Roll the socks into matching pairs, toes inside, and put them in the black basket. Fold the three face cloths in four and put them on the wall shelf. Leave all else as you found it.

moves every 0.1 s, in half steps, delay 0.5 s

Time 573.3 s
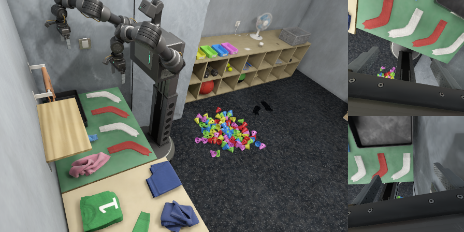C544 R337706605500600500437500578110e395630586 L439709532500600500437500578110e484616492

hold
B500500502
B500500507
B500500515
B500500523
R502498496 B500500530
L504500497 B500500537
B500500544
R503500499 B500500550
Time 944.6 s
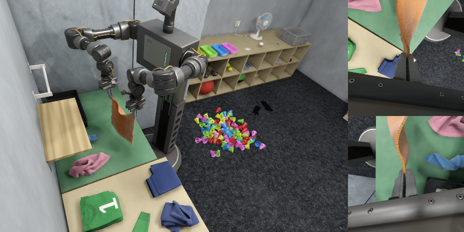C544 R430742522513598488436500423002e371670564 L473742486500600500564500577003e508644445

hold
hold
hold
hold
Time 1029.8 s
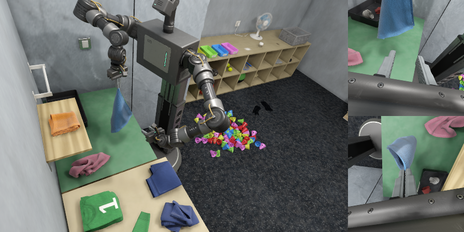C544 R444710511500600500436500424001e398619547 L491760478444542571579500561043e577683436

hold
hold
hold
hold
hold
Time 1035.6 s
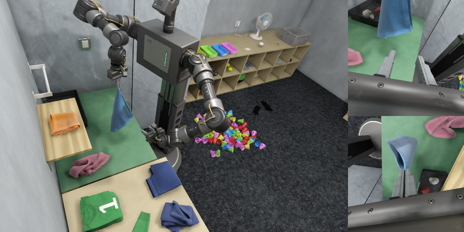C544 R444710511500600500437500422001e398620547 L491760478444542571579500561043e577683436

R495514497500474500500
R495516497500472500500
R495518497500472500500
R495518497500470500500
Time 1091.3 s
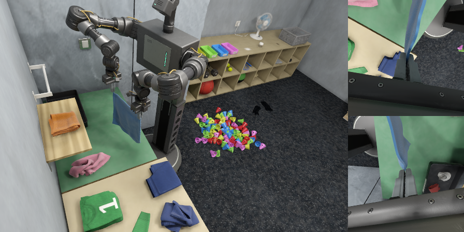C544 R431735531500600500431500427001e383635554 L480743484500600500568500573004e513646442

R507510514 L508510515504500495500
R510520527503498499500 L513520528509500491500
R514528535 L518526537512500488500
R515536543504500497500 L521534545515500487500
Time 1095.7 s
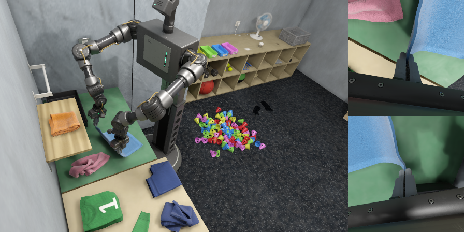C544 R404797510483597483434476429001e381689555 L453804463495600494568508573004e499694455

R541514544 L537514539487500514500e530546503
R540516543 L535514538486500511500e528550506
R536516537e508532506 L532514535489500510500e519544511
R527512528e505534513 L524512524491500509500e507528510
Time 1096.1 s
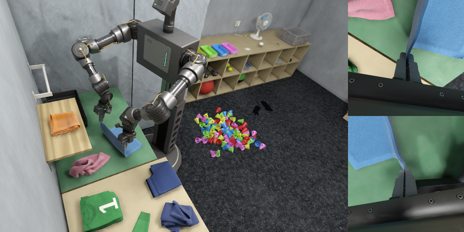C544 R411794518483597482433476429001e380688555 L460802471486598485567520571004e505692450

R518510519e502530514 L518510517493500506500
L507504510
R501502503
hold
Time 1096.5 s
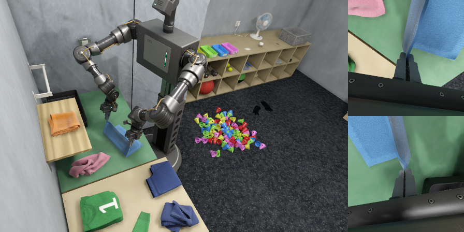C544 R419797527483597482434476429001e382692556 L467804479478595476565533569004e510700450

hold
hold
hold
L501500498
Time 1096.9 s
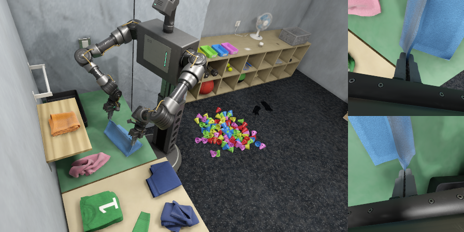C544 R422799530483597482434476429001e383698558 L470806482474593473564538567004e511704452

hold
hold
hold
hold
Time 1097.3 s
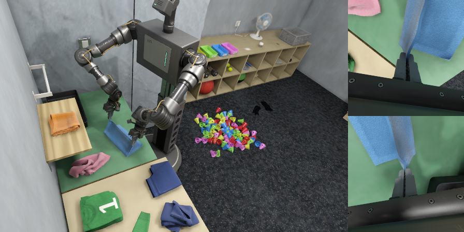C544 R422799530483597483434476429001e383698558 L470806482474593473564537567004e511704452

L500500500
hold
R503504504 L502502501
R506508505 L505504504499500502500e513514501
R512516512497500501500 L508510511496500503500e525530503
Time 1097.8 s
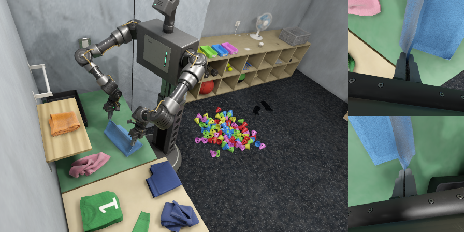C544 R422799530483597483434476429001e383698558 L470806481474593473564537567004e511704452

R516522518 L513514515496500505500e525536507
R521530525496500503500 L518520517495500506500
R525536527 L519522520495500506500
R525540527496500503500 L520524523493500506500
R525540527496500503500e516552527 L519526525492500507500
R523538526496500503500e516554532 L518526522492500507500e515532516
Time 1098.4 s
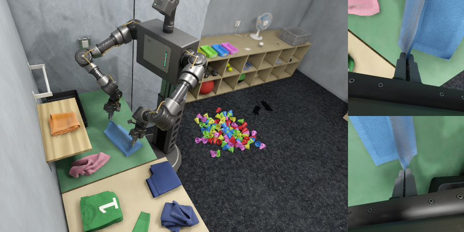C544 R423800531483597482434475429001e383700558 L471807482474592472563538567004e513707452

R518534522498500504500e515542525 L518524519493500506500e516528514
R516532518498500504500e516532514 L515524516496500505500
R517530515496498503500e513530519 L514524513496500505500
R515530516e509534528 L512524512495500506500
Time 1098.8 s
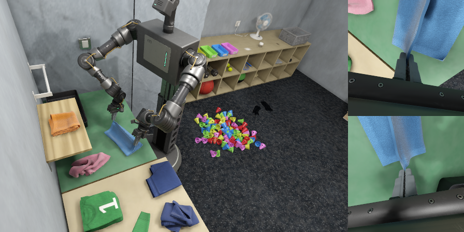C544 R428807536482596480434473430001e386707560 L475811486470590469562543566004e516713454

R511528514496500503500e509530528 L511524514496500505500
R511528514 L511522514496500505500
R510524511496500503500 L512520512496500505500
R511520510 L513518510
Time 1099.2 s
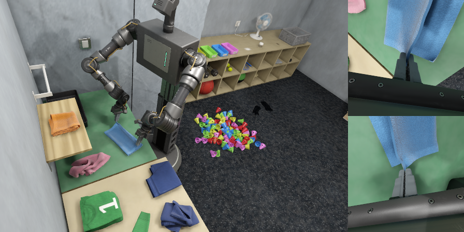C544 R432814541480596479434471431001e389716565 L478816490467587464560549563004e518718458

R509518509e508516511 L511512510496500503500
R509514509499500502500e506518516 L509510509
R506510507e503516517 L507506508
R504506506497500501500e501508512 L504504506
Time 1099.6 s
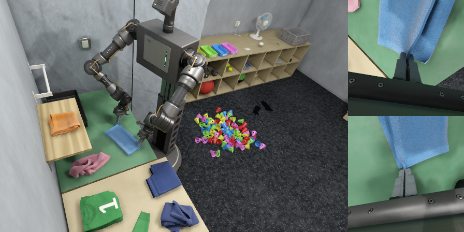C544 R435820544478595477435468431001e392722569 L480821493464585462558553562004e514720462

hold
hold
hold
R499500497500500500510 L499498497500500500506
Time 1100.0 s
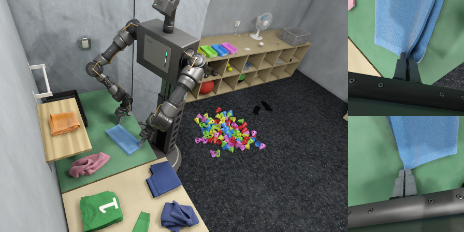C544 R437824545477594476435467431001e393725571 L483824495462583460557556561004e512723465

R499500497500500500515 L497496496500500500516
R499498497 L494494495
R499498497 L494494495
L495496496
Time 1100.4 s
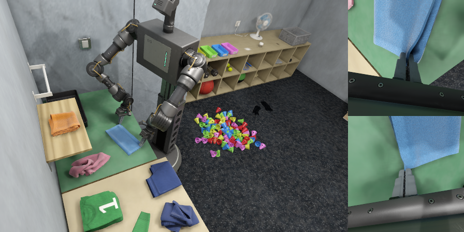C544 R437825546477594475436466432001e393726573 L483825495462583459557556561004e512723465

R498500499 L499496497
R499494502 L505496504
R501488503500500500504 L512492512
R505482504 L516486518
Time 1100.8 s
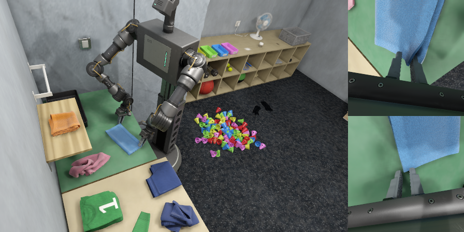C544 R437825546477594475436466432016e393726573 L483824495462583460557556561020e512723465

R505476504500500500506 L518480519
R501468503 L516472514
R502462501500500500504 L512464512500500500503
R501458498e501510516 L507458508
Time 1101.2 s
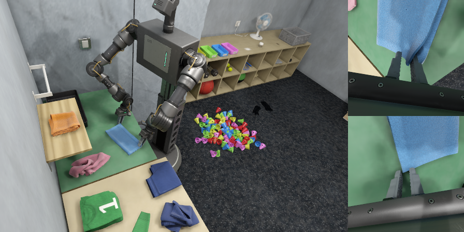C544 R436825545477594475436466432016e393726573 L482823494462583460557556561020e513722464

R499458497e505512513 L505458504
R497470496 L500470500
R498488499
hold
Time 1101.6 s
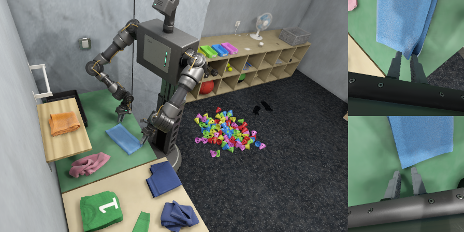C544 R437820546477594475436466432022e392726576 L486819498462583460557556561020e516723463

hold
L500500500
hold
hold
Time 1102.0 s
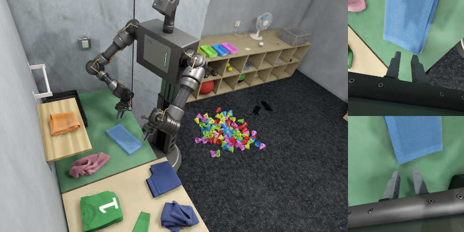C544 R437812546477594475436466431026e392728579 L487812499462583460557555561023e524724460

R499500497500498500503 L498500499502498501503
R496500494502494501505 L496498500504498502506
R494498489503490499500 L492496498506494501500
R495498482504486497503 L487496499508492502503
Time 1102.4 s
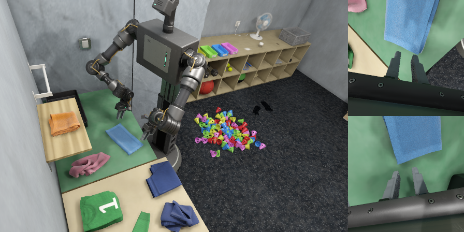C544 R437812546477594475436466432026e392728579 L486812499462583460557556561023e523724460

R491498476505480498500 L484494497513490501500
R490498473505476498500 L478492499516488503503
R488496468505472498500 L477492498518486504500
R488498468508468497505 L476492500520484505503
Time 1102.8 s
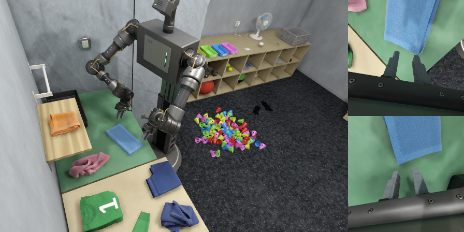C544 R437812545477594475437466430031e392727578 L486811499462583460556555562029e523723459

R487496465508466497500 L473488501522482504500e538512500
R488498464509466495503 L473490501525480503503e540516503
R489496462509464495500 L471488500526480506500e533514504
R491498463511464496500 L473490501526480506503
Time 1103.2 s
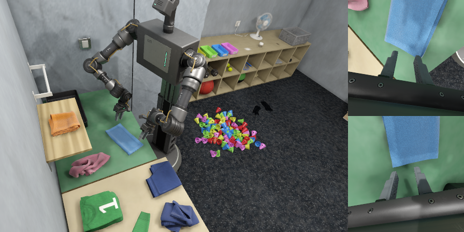C544 R435812542481595475444469423034e388722575 L483810498463586464552551568035e529724458

R493498464510464498500 L474490503526480506500
R495498464508464497505e503470466 L476492504525480503503
R496498467508464497500 L477492507525480503500
R498498471508466497503 L479492508524480505503
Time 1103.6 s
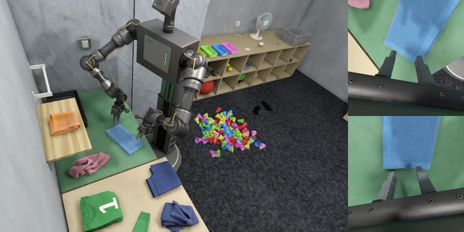C544 R433811534489597477464474410042e385715571 L478808498465590474540540582041e537727458

R504498473508470497500 L484496510524480505500
R507498475508474497500 L490498513522482504500
R511498476508474497500 L491498514515478500500
R514500480505474498500 L492500512508474497503
